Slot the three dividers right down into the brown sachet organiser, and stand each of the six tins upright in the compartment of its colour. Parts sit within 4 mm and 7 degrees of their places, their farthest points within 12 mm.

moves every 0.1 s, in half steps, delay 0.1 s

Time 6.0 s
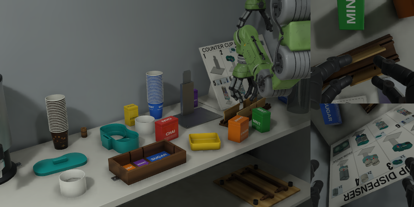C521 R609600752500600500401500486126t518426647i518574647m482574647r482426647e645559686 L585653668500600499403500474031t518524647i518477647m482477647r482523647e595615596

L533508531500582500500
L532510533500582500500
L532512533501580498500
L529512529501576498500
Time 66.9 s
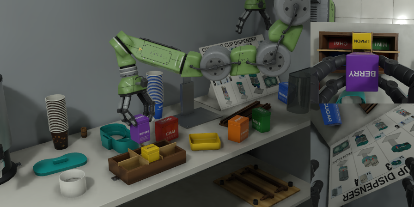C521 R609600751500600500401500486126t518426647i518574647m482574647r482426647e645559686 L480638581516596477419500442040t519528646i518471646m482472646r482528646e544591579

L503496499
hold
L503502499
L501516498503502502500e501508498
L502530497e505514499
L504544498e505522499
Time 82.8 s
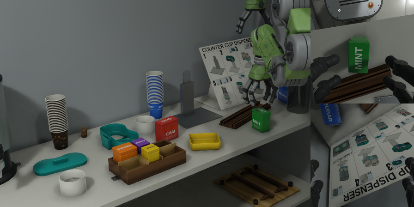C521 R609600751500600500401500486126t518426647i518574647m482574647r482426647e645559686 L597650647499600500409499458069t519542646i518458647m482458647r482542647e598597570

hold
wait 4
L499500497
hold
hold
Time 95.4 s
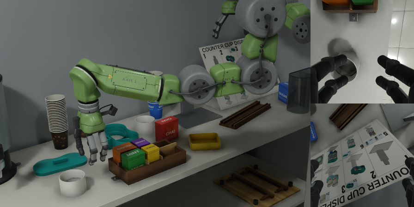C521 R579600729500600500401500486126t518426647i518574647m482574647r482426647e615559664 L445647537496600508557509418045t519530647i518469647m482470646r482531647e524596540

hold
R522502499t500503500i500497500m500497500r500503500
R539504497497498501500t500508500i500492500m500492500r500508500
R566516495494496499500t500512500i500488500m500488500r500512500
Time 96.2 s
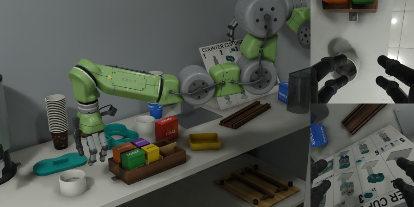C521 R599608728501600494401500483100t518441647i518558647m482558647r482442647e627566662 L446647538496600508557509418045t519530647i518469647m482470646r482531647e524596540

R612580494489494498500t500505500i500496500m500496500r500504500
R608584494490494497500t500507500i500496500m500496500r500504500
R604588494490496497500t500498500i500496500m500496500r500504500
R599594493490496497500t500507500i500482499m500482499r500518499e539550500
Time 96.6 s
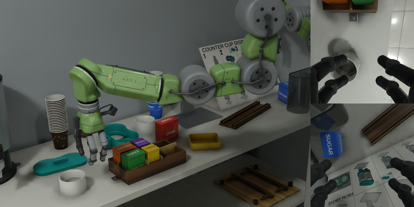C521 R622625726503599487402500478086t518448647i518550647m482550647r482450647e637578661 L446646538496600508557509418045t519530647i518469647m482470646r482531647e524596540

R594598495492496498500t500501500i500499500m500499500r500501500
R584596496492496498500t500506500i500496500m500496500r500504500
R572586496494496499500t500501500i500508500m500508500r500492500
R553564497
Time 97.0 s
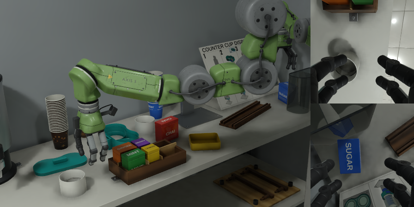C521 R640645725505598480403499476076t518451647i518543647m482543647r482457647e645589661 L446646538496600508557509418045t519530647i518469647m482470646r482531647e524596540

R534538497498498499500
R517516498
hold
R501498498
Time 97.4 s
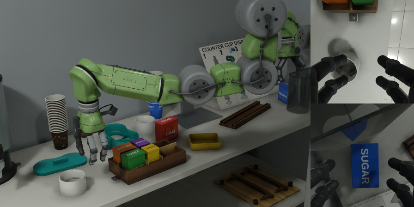C521 R646652725505597478403499474080t518451647i518548647m482548647r482452647e647592661 L446646538496600508557509418045t519530647i518469647m482470646r482531647e524596540

R501498498
hold
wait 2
R503500499
hold
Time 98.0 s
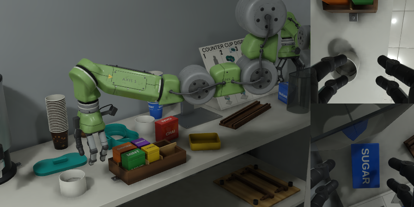C521 R646652725505598479403500475080t518451647i518548647m482548647r482452647e647592661 L446646538496600508557509418045t519530647i518469647m482470646r482531647e524596540

hold
R502498501
hold
R499502497
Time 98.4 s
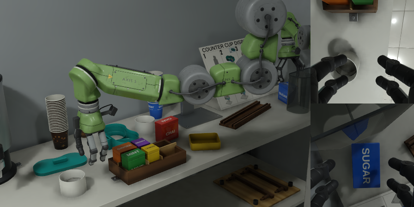C521 R647652725505598479403500475080t518451647i518548647m482548647r482452647e647592662 L446646538496600508557509418045t519530647i518469647m482470646r482531647e524596540

R492510493501500498500
R491520492
R492530493
R498534496
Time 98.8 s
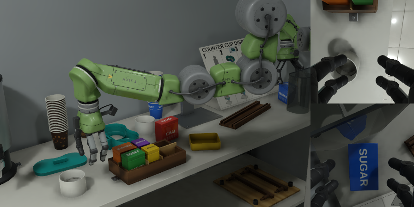C521 R645656724506598479403501475080t518451647i518548647m482548647r482452647e646594660 L446646538496600508557509418045t519530647i518469647m482470646r482531647e524596540

R501534498502498501500
R503524499
R501512498
R501500498500500500500
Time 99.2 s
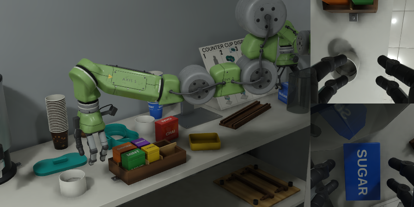C521 R645661724506598479403500474080t518451647i518548647m482548647r482452647e646597660 L446646538496600508557509418045t519530647i518469647m482470646r482531647e524596540

hold
hold
R501502498t500506500i500495500m500495500r500505500
R501504498
hold
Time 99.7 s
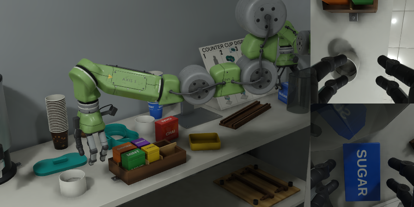C521 R645662724506598479403500474073t518456647i518545647m482545647r482455647e646597660 L446646538496600508557509418045t519530647i518469647m482470646r482531647e524596540

R501500498t500503500i500495500m500495500r500505500
Rt500504500i500495500m500495500r500505500
Ri500495500m500495500r500505500
Rt500504500i500495500m500495500r500505500
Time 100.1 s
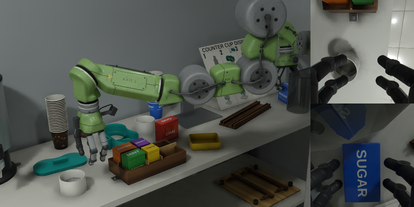C521 R645662724506598479403500474064t518460647i518540647m482540647r482460647e646597660 L446646538496600508557509418045t519530647i518469647m482470646r482531647e524596540

Rt500505500i500495500m500495500r500505500
Rt500505500i500495500m500495500r500505500
Rt500505500i500495500m500495500r500505500
Rt500506500i500495500m500495500r500505500
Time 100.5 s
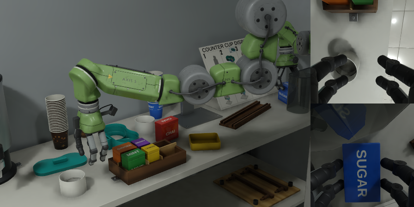C521 R645662724506598479403500474053t518465647i518534647m482534647r482466647e646597660 L446646538496600508557509418045t519530647i518469647m482470646r482531647e524596540

Rt500506500i500495500m500495500r500505500
R501496498t500502499i500498499m500498499r500502499
R499484502t500511497i500484496m500484496r500515496
R495464504t500520493i500470490m500470490r500529490
R490432508t500527491i500462486m500462486r500537486
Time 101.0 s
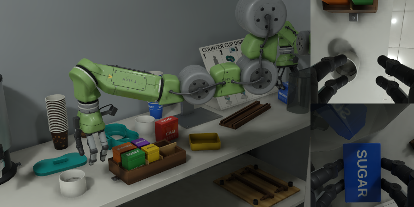C521 R645660724506598479403500474048t518468647i518532646m482532646r482468646e645595660 L446646538496600508557509418045t519530647i518469647m482470646r482531647e524596540

R486408508499502502500
R472400500500506500500
R456414484500508500500
R434442459500512500500m500464486
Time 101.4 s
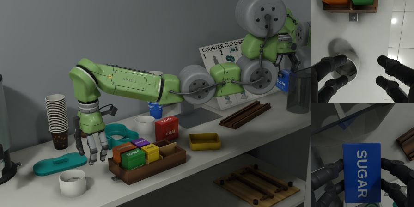C521 R640643725505598480403500476046t518469646i518531646m482531646r482469646e643585661 L446646538496600508557509418045t519530647i518469647m482470646r482531647e524596540

R416468439502518501500e470488452
R401488423502522501500
R398496417500524500500
R398500412500524500500
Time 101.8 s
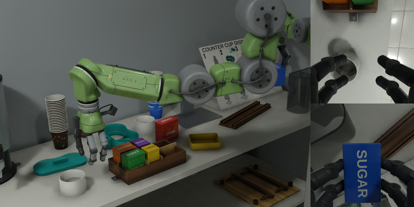C521 R622637713503598481401501489046t518469646i518531646m482531646r482469646e637583648 L446646538496600508557509418045t519530647i518469647m482470646r482531647e524595540

R400500411499524502500e477508437
R402500407499524502500e479522441 Le497500501
R402500407499524502500e481528445 Le496498500
R403498405499524502500e481528449 Le496498500
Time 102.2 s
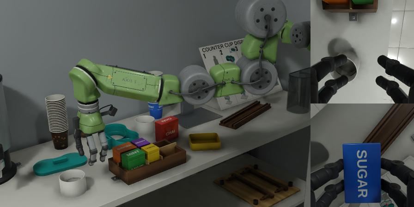C521 R601637695500598482400501506046t518469646i518531646m482531646r482469646e633587635 L446646538496600508557509418045t519530647i518469647m482470646r482531647e524595540

R405500405499524502500e483528455 Le496500500
R405500405499524502500e482524459 Le500498500
R404500406499524502500e480518463 Le500496500
R404500406499524502500
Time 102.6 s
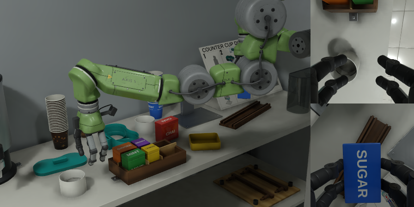C521 R581637676497599483403501522046t518469646i518531646m482531646r482469646e629592626 L446647538496600508557509418045t519530647i518469647m482470646r482531647e524595540

R405500405499524502500
R406498403498524503500
R407498401498524503500
R410500401499524502500
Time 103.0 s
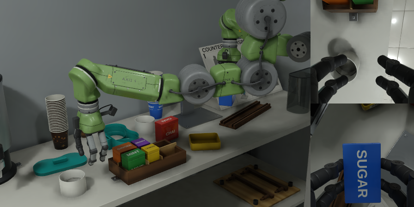C521 R561637657493599484408500538046t518469646i518531646m482531646r482469646e624591620 L446646538496600508557509418045t519530647i518469647m482470646r482531647e524595541

R409500402499524502500
R409498402498524503500
R407498401498524503500
R407498401498524503500
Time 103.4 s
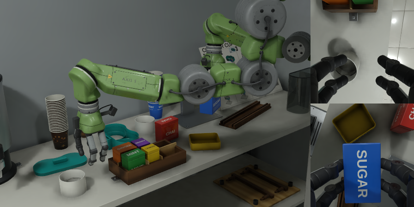C521 R541637637491598485415500553046t518469646i518531646m482531646r482469646e616589616 L446647538496600508557509418045t519530647i518469647m482470646r482531647e525595541

R407498401498524503500
R409498402498524503500
R407498401498524503500
R406498403498524503500
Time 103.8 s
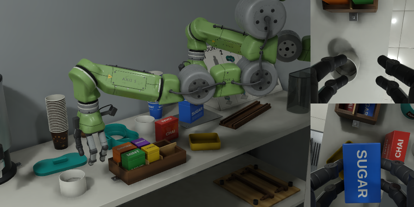C521 R522637618488598486425500567046t518469646i518531646m482531646r482469646e603586611 L446647538496600508557509418045t519530647i518469647m482470646r482531647e525595541

R407500406497524505500
R415500412497522505500
R425500423498520503500
R443498443498514503500
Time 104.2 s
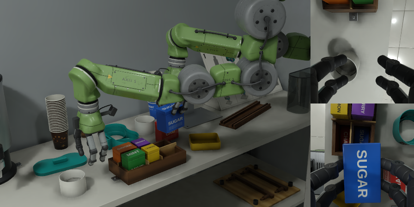C521 R503638599485598487437500578046t518469646i518531646m482531646r482469646e588580604 L445647538496600508557509418045t519530647i518469647m482470646r482531647e525595541

R463498464500510504500
R484498484
R497498494
hold
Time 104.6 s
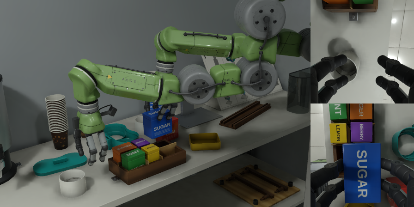C521 R496638593483598488442500581046t518469646i518531646m482531646r482469646e584578602 L445647538496600508557509418045t519530647i518469647m482470646r482531647e525595541

hold
R504512500498500503500e501518503 Le496498500
R504526500496500502500
R506544501
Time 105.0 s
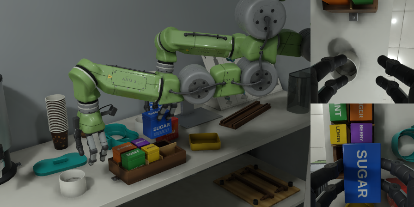C521 R496640593482597487442500581046t518469646i518531646m482531646r482469646e585581602 L445647538496600508557509418045t519530647i518469647m482470646r482531647e525595541

R504548500499500502500
R504556500
R503554499
R503554499
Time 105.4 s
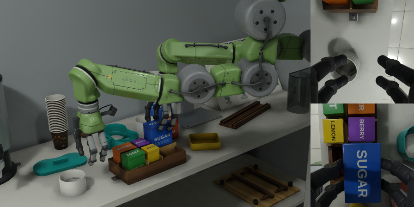C521 R496651593481597486442501581046t518469646i518531646m482531646r482469646e585586602 L446647538496600508557509418045t519530647i518469647m482470646r482531647e525595541

R504552500
R504536500
R504520500
Re496514500
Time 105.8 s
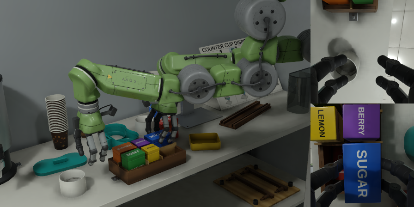C521 R496660593481597486442500581046t518469646i518531646m482531646r482469646e585589602 L445647538496600508557509418045t519530647i518469647m482470646r482531647e525595541

R503500499
hold
hold
Rt500520494i500472491m500472491r500527492
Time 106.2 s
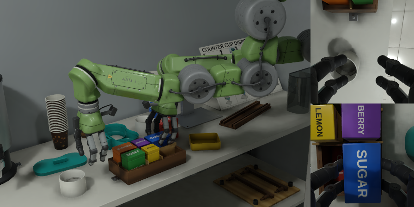C521 R496661593481597486442500581048t518468646i518532646m482532646r482468646e585590602 L446647538496600508557509418045t519530647i518469647m482470646r482531647e525595541

R503498499t500507498i500490498m500490498r500510498
Rt500499500i500501500m500501500r500499500
R503496499t500499500i500501500m500501500r500499500
R504484500t500498500i500501500m500501500r500499500
R503470502t500498500i500502500m500502500r500499500
R503448511501498498500t500495500i500505500m500505500r500495500
R506436525504498498500t500491500i500509500m500509500r500490500
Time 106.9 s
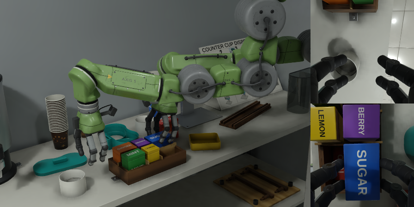C521 R496657593481597486442500581053t518465646i518534646m482534646r482466646e585588602 L445647538496600508557509418045t519530647i518469647m482470646r482531647e525595541

R509442552506496494500t500493500
R515464576509496489500i500505500m500505500r500495500e484476528 Le497498501
R517486598511494486500
R519502609512494484500
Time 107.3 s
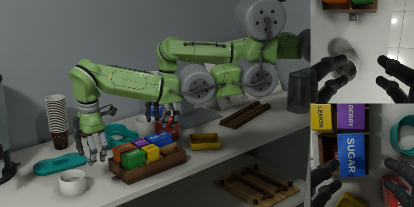C521 R498647605487599490440500580068t518458646i518542646m482542646r482457646e583583608 L446646538496600508557509418045t519530647i518469647m482470646r482531647e525595541

R519508609512492484500
R518508596513494487500
R514506571511496490500
R510502543506498494500
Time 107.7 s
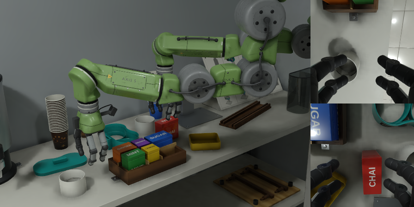C521 R501649627498600498436500577068t518458646i518542646m482542646r482457646e579579615 L445647538496600508557509418045t519530647i518469647m482470646r482531647e525595541

R507500520
hold
hold
hold
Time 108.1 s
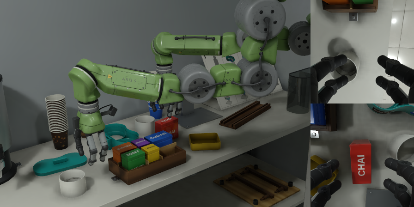C521 R502650631500600499435500576068t518458646i518542646m482542646r482457646e578579616 L446646538496600508557509418045t519530647i518469647m482470646r482531647e525595541

hold
hold
R505498499
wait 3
R505514499501498498500t500505500i500495500m500495500r500505500
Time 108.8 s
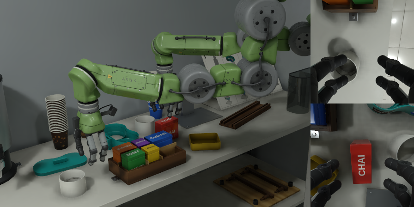C521 R502650631500600499435500576068t518458646i518542646m482542646r482457646e578579616 L446646538496600508557509418045t519530647i518469647m482470646r482531647e525595541

R507532500
R507542500t500505500i500495500m500495500r500505500
R504538500t500505500i500495500m500495500r500505500
R503526499t500505500i500495500m500495500r500505500
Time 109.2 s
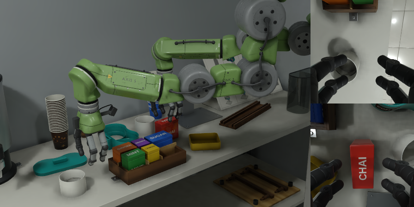C521 R503656631501600500435501576059t518463647i518538646m482538646r482462646e578581616 L445647538496600508557509418045t519530647i518469647m482470646r482531647e525595541

R503516499t500505500i500495500m500495500r500505500
Rt500505500i500495500m500495500r500505500e504520498
Rt500505500i500495500m500495500r500505500
Rt500505500i500495500m500495500r500504500
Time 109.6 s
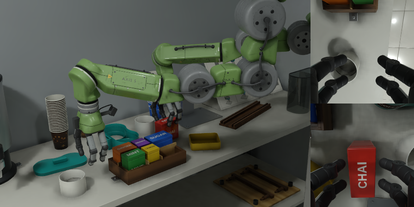C521 R503660631500600500435500576047t518469647i518532646m482532646r482467646e578583616 L446647538496600508557509418045t519530647i518469647m482470646r482531647e525595541

Rt500505500i500495500m500495500r500504500
Rt500505500i500495500m500495500r500504500
Rt500502500i500495500m500496500r500504500
R504496500t500499500i500501500m500501500r500504500
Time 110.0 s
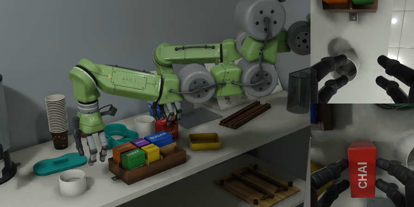C521 R503660631500600500435500576038t518474647i518528647m482528646r482472646e578583616 L446647538496600508557509418045t519530647i518469647m482470646r482531647e525595541

R504482500t500502500i500499500m500499500r500501500e501500498
R504464500t500512497i500485496m500486496r500513497e503494499
R501434498502498501500t500521493i500471490m500471490r500526491e504484498
R503412495500494500500t500526489i500464483m500464484r500535484
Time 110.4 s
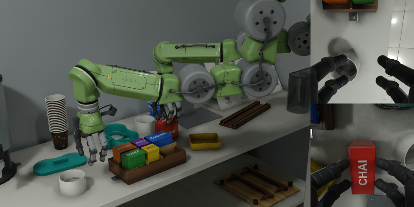C521 R503655631500600500435500576025t518480646i518521645m482521645r482478645e579583616 L445646538496600508557509418045t519530647i518469647m482470646r482531647e525594541

R504408489500482500500t500521491i500472486m500472487r500528486e500474496
R504418481500468500500t500492506i500511508m500511508r500490507e496482491
R504442470500450500500t500493506i500510509m500508508r500492507
R503460463500434500500t500496505i500507507m500506506r500494506
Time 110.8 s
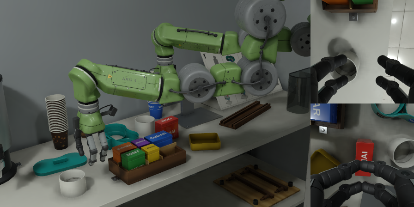C521 R503638628499600500423499564000t518490644i518506642m482507643r482491643e580579614 L446647538496600508557509418045t519530647i518469647m482470646r482531647e525594541

R505478456499424497500t500502501i500500502m500499502r500500502
R504484454499420497500t500505500i500496500m500496500r500504500
R502488453500420500500t500505500i500495500m500495500r500505500
R504490454500420500500t500505500i500495500m500495500r500505500
